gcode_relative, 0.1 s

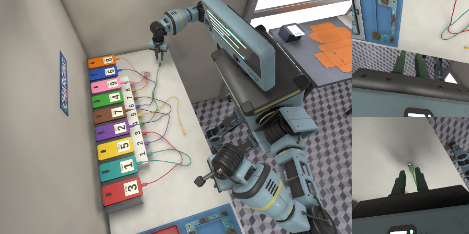R 365 -541 906, 1 1 -100, -87 49 0, 23. L 370 343 1092, 1 2 -100, -2 -100 -2, 23. Base. Camera 566 494 1857, -15 -51 -85, -96 29 0

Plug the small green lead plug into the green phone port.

T1 G91 G1 X1.5 Y3.3 Z-13.7 A0.0 B0.0 C0.9 S23.3
